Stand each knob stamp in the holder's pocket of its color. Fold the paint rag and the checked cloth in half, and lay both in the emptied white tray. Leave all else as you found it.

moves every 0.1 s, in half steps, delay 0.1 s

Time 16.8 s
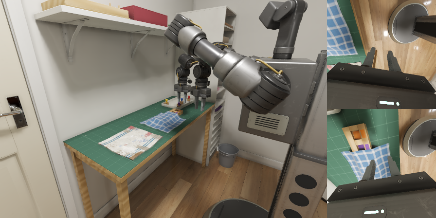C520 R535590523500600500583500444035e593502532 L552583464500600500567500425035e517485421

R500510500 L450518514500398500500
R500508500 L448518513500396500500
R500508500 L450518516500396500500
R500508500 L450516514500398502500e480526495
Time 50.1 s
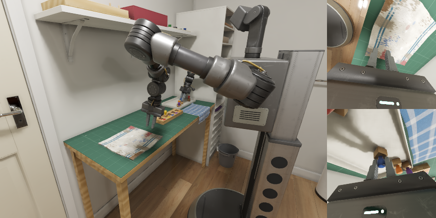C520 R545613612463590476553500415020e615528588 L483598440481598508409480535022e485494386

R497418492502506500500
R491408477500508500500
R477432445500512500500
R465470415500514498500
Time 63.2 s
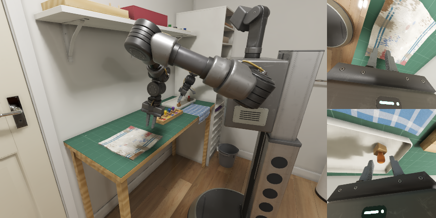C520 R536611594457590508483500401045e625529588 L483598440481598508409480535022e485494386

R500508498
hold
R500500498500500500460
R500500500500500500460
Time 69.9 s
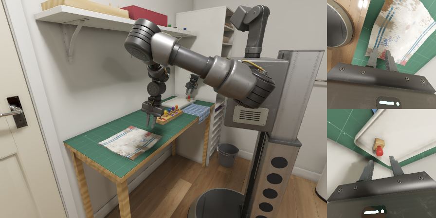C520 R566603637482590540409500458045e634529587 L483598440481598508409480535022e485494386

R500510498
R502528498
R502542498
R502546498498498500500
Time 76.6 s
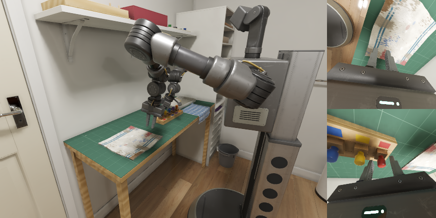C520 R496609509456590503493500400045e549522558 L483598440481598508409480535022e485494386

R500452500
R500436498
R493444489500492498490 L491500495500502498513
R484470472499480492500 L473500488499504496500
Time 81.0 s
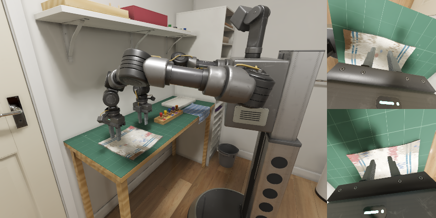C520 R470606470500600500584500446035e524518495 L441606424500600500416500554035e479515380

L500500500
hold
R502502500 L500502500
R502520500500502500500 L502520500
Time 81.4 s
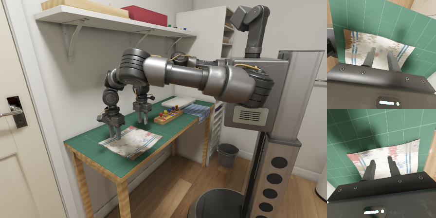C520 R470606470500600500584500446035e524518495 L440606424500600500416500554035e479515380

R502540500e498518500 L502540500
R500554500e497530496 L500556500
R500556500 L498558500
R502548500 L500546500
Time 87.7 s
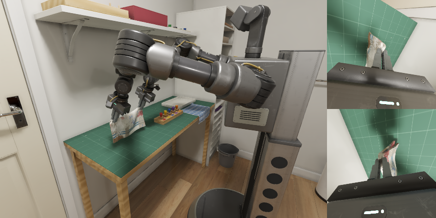C520 R465584480462590522578544455008e530498505 L439584433461590522422455545005e481503362

R490488579503486506500 L517486569503486506500e503486573
R492490578503486504500 L519490569501486506500e506486579
R492488576501484504500 L519488569501484506500e510488582
R492488578501484506500 L519490569503484504500e512492582
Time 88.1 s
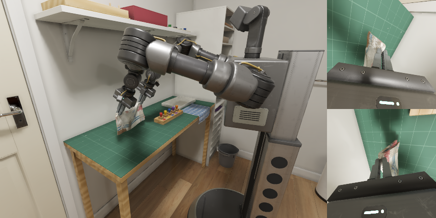C520 R463581496456587521580549464008e534495519 L442580447455587520421451536005e482501376

R492490578501486506500 L517490569503486504500e514496580
R492490576501486504500 L517490569501486506500
R492490576501484504500e532496561 L518490567501484506500
R492490576501484506500e535496557 L520488567501484506500
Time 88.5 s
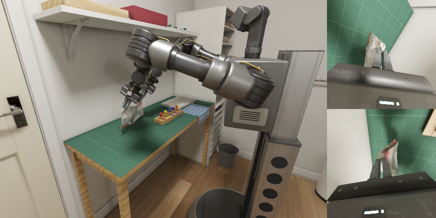C520 R461578512450585516581552474007e541495534 L446578461450585516419447526005e485500393

R492488576501486506500 L519488569501486506500
R492488576501486506500 L520490567501486506500
R492488576501486506500e534524563 L518488567501486504500
R492490576501486506500e534528561 L518490567501486504500
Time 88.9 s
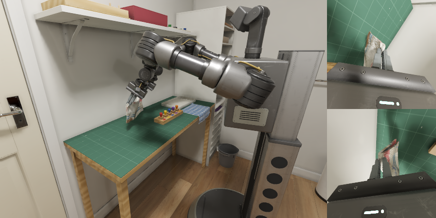C520 R460576527446583512581556483007e548495546 L449576475445583511419444517005e491500411

R492490576499486506500 L518490567501486506500
R492488574499486506500 L518490565501486506500
R493490570501486504500 L518488561501486506500
R495492556501490504500 L516492550501488504500
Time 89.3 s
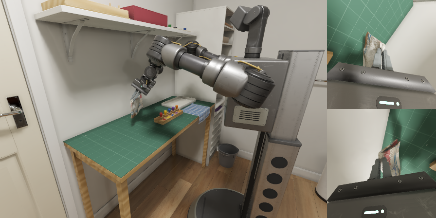C520 R458574543442581506580559492007e555499557 L453574489441581506420441508005e501502428

R495494540499492504500 L510494536499492504500
R497496520500496502500 L504496517
hold
hold
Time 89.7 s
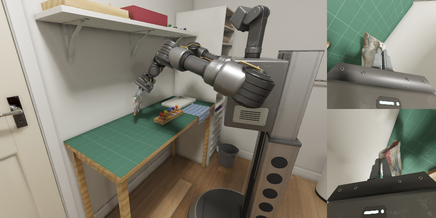C520 R457573552439580502580561497007e559501561 L456573498439579502421439503005e509506438

hold
hold
hold
hold
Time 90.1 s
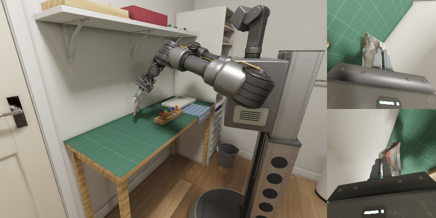C520 R457573552440580503580561497007e559501561 L455573497439579503421439503005e509506438

hold
B497500495
B491500482
L504498502 B484501464
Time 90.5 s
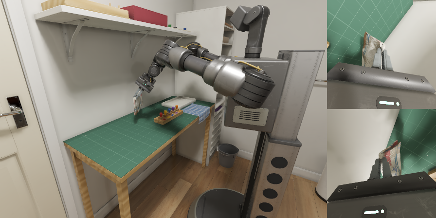C520 R458573552440580503580560497007e559501561 L456573498439579503421439504005e509505438

R510494503 B477501449
R511494506 L509494505 B472502438
L506496501 B468502432
R502498498 L502498498 B467502429
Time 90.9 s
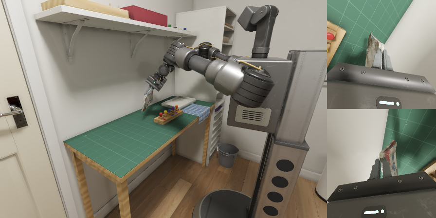C520 R485573569441580511578560486007e586501563 L475573515440579511422439514005e520506449

B468502432
B471502438
B476501449
R496502499 B483501464
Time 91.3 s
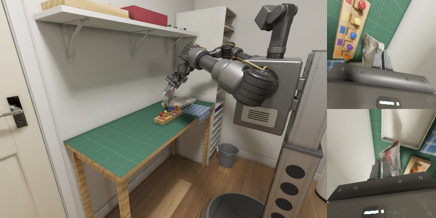C520 R529573585444579523574561470007e627501559 L508573534443579523426439530005e539506461

R492502499 B491500480
R490502499 L490504499 B501500492
R488502498 L490504499 B513500492
B527500483
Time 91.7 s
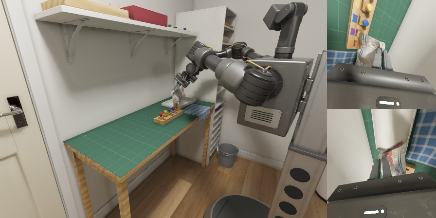C520 R544572589445579527571561465008e640501556 L521572539445579527429439535005e546506464

R499506506 B540499472
L501504508 B551499465
B559498462
B561498461
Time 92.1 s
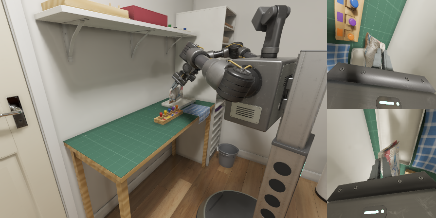C520 R545572606448579531569561460008e639501567 L518572558447579531431439539005e538506481

B561498461
R502498498 B556498465
R504496499 B549499469
B538499476
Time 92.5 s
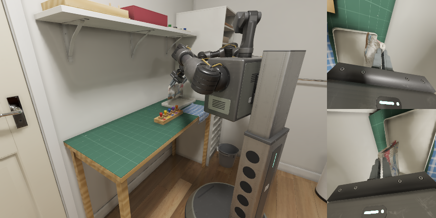C520 R550573634451580536564560453008e639501584 L518573589451579536436439547005e530506510

R501496496 B525499484
R497494492 L499494492
hold
hold
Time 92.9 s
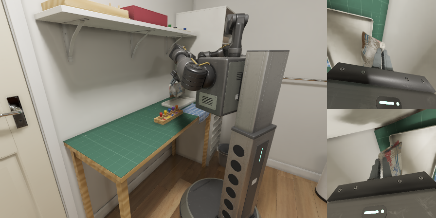C520 R554574647453580538562560449008e640501592 L520573604453580538439439551005e527506524

hold
hold
L499504504
hold
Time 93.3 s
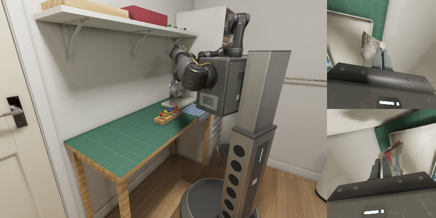C520 R553573645453580538562561450008e640501591 L519573603453579539439439550005e527506523

hold
hold
hold
hold
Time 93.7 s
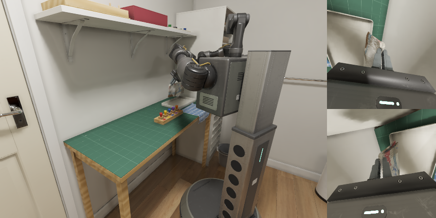C520 R553573645453580538562561450008e640501591 L519573602453579539439439550005e527506523

hold
hold
R490518503 L490520503
R479540509500498500500 L481542508500498500500
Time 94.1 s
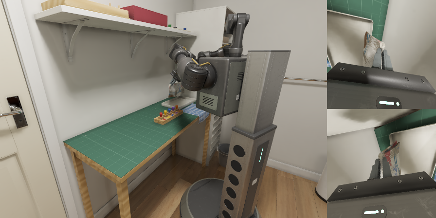C520 R553573645453580538562561450008e640501591 L519573603453579538439439550005e527506523

R470560514 L472560513
R470564514500498500500 L472564513500498498500
R483564506498498498500 L483564504498498498500
R497560496498498498500 L499560496496498498500
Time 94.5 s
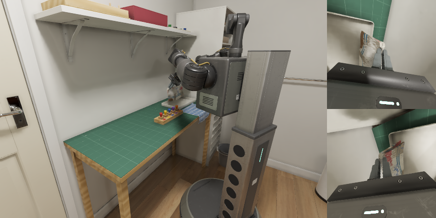C520 R548584648453580538563560450008e633509593 L514583605453580538438440549005e525513525

R516556486497498496500 L518556486497500496500
R529550480497500496500 L529552478497500496500
R538544473497500496500 L536544470497500496500
R539540467e539520509 L538540469497500496500
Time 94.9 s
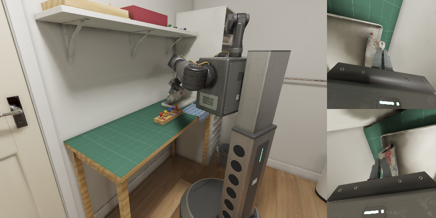C520 R550595646455582535565557450008e633515594 L517595603455582535436442550005e525520526

R543540467497500496500e539520507 L541538467497500496500
R540540469497500496500 L542540469497500496500
R538542471497500496500 L540544469497500496500
R538544471497500496500 L536544470497500496500e510516503
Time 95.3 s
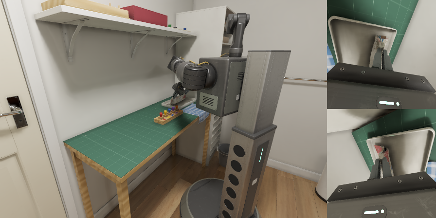C520 R559604639457584534566555449008e641519595 L525604596457584534434446552005e524524526

R536544472497500496500 L534544472497500496500e508516501
R532544474497500496500 L532544474497500496500
R525540479497500496500 L527540479497500496500
R518532486497500496500 L518532486497500496500
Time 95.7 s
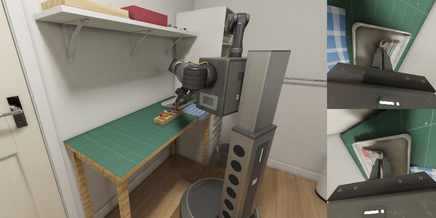C520 R566613633459586532568551447008e646523596 L532613590460586532432449553005e526528526

R509516493 L509518493
R502506496
hold
hold
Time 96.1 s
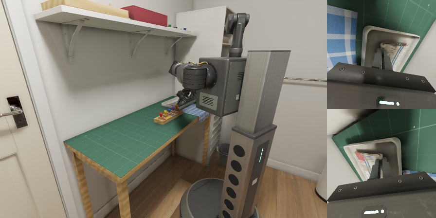C520 R568618632461587530569549447008e647525596 L535618588461587530431451553005e527531526

hold
R500500500500500500514 L500500500500500500517
hold
hold
hold
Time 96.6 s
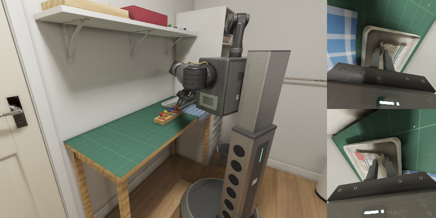C520 R568618632461587530569549447022e647525596 L535618588461587530431451553019e527531526

R500498498 L500496498
R505484495 L504484497
R509468493 L507470493
R509456491 L509458491
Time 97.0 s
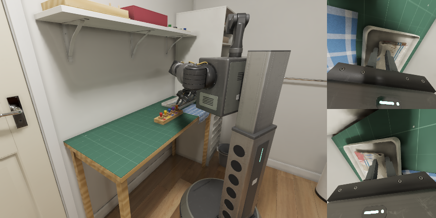C520 R569617631461587530569549447022e648524596 L535617588461587530431451553022e526530526

R509450493 L509448493e502456498
R502440496 L504440497e506442497
R494438497498500498513 L497438496498498498513e497442494
R475456475493492489500 L488456466493492491500e471446488
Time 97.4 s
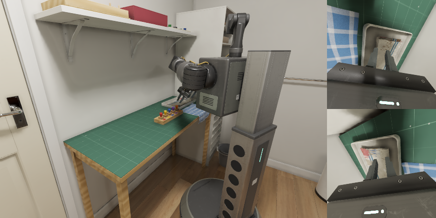C520 R570607630461587530569549447022e651518595 L537606587461587531431451553022e526522526

R453482445486484480500e426464492 L479482431486484482500e448450483
R439494428483480476500e401468487 L473496410483480476500e431442475
R439494428483480474500 L472498406484478472500e423446470
R443496426486478472500 L476496404484478472500e418450463
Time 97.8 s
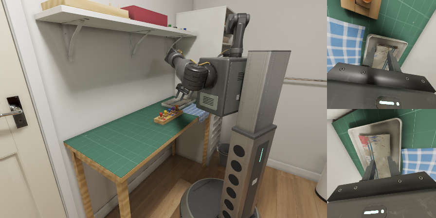C520 R562601621469593520578537450035e639510594 L533601576468593521422462550035e517510523

R445494426486478472500 L478496404484478470500e410468460
R445494426486478470500 L480494405484478470500
R445492430488480470500 L480494409486480470500
R451494439491482475500 L482496423489482474500
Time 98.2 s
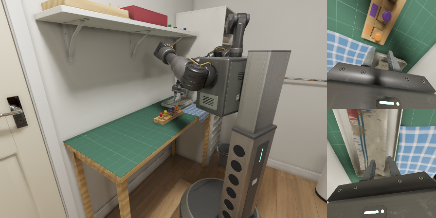C520 R551599606486599506591515460035e616506588 L529599556486599507410484540035e499503514

R464496455492488481500 L485498442492486481500
R483498476495494491500 L494498467493492489500
R497500494498498498500
hold
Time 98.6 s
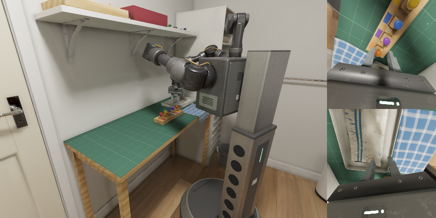C520 R542599596500600500595500469035e599506579 L525599544500600501405499531035e485504507

L502502502500500500500
hold
hold
L500498500
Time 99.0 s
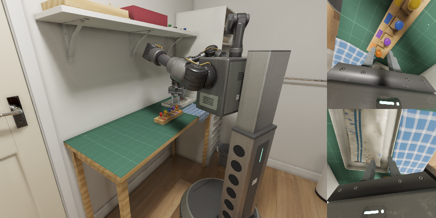C520 R543599596500600500595500469035e599506579 L526599544500600500405500531035e484504507

hold
hold
hold
hold
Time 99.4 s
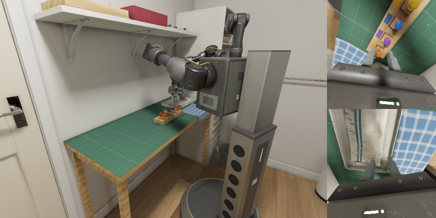C520 R543599596500600500595500469035e599506579 L526599544500600500405500531035e484504506

B498500496
L500498500 B493500483
R502498498 L502498500 B486500463
B480501443
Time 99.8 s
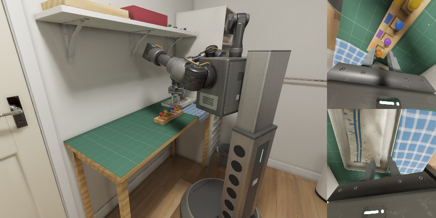C520 R544599596500600500595500468035e601506578 L527599544500600500405500532035e485504507

R508496499 B475502429
R508498501 L506498499 B474502424
B475502428
B479502439
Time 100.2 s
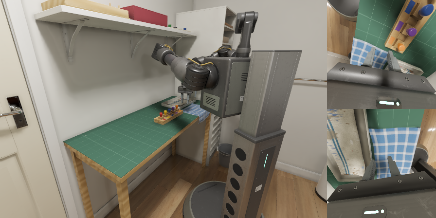C520 R574598595500600500588500453035e626506569 L548598546500600500412500547035e501504516

B485502455
B492501476
R496502501
R492502501 L494502501
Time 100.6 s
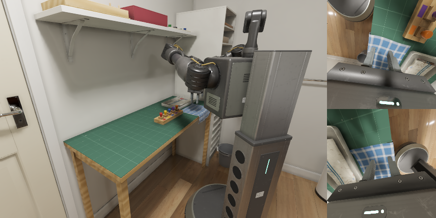C520 R596598591499600500581501442035e645506559 L564598547500600500418499558035e513504523

hold
hold
hold
hold
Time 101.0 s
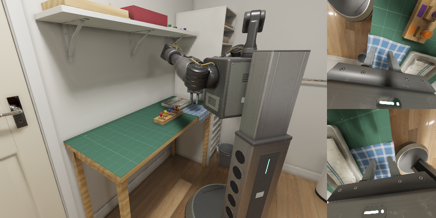C520 R595599591500600500582500442035e644506559 L563599547500600500418500558035e513504523

hold
hold
R500500500
hold
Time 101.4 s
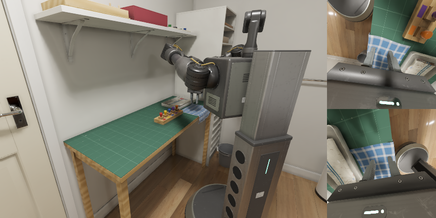C520 R595599591500600500582500442035e644506559 L563599547500600500418500557035e513504523

R502508500 L502508500
R503526504 L503526504
R507548509 L505548509
R508570513 L506570513
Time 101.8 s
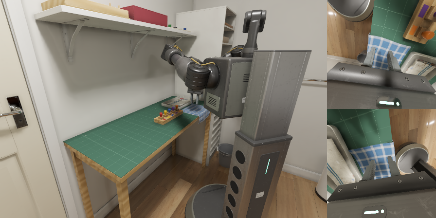C520 R595601592500600500582500442035e644508559 L564601547500600500418500557035e513506524

R508578513 L506578513
R505572509 L505572507
R504554502 L502554502
R500538498 L502536500e507522505
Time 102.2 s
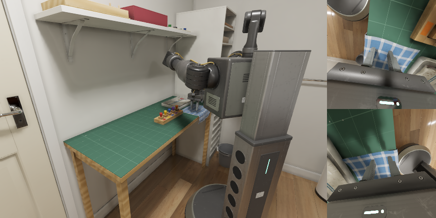C520 R597615594500600500582500442035e643518561 L565615549500600500418500557035e516517527

R500524500 L500524498
R500518500e500520502 L500518500
R500514500e502518502 L500516500
Re500514500
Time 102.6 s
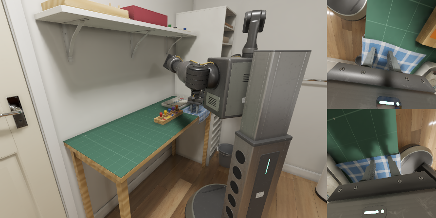C520 R597622594500600500582500442035e642523562 L565622549500600500418500557035e517521528

R500504500
R500504500
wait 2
R500504500500500500488 L500504500500500500488
L500502500
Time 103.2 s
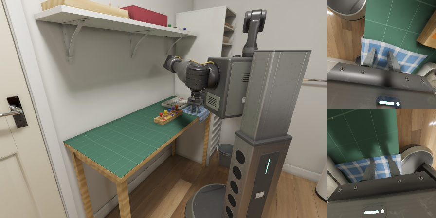C520 R597622594500600500582500442035e642525562 L565622549500600500418500557035e517522528

R500502500
hold
R500502500498500500490 L500502500500500500488
R500502500498500500490
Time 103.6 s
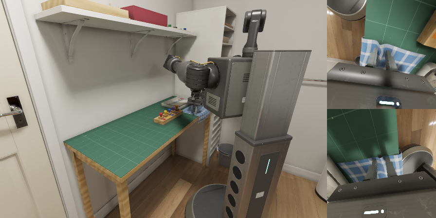C520 R597622594500600500582500442016e642525562 L565622549500600500418500557016e517522528

R500504500500500500493 L500504500500500500495
R500504500500500500493 L500504500498500500494
R500502500500500500493 L500502498
hold
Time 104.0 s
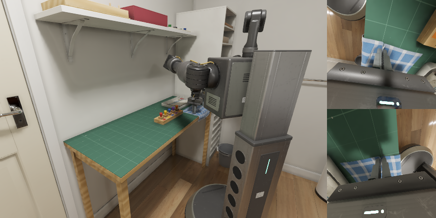C520 R597622594500600500582500442003e642525562 L565622549500600500418500557003e517522528

R500502500500500500495
hold
hold
R500492500 L500492498502500502500
